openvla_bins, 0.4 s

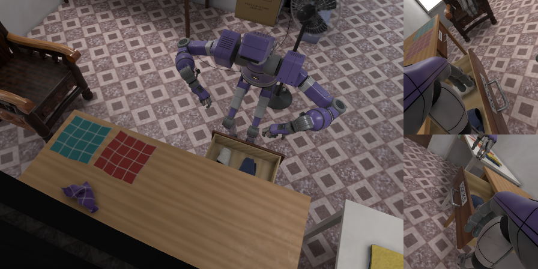R 21 -190 1657, 11 62 78, 70 51 -50, 36, tips 15 21 124, 24 72 125, 6 72 125, -10 40 66. L 400 9 1498, -2 52 86, 96 23 -12, 85, tips 15 3 124, 24 -97 125, 7 -97 125, -10 -40 66. Base. Camera 2184, 1 -52 -86

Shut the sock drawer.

128 128 128 128 128 128 95 128 128 128 128 128 128 128 128 128 128 128 128 129 128 128 128 127 128 218 128 126 128 128 130 128 128 130 128 128 128 128 127 127 128
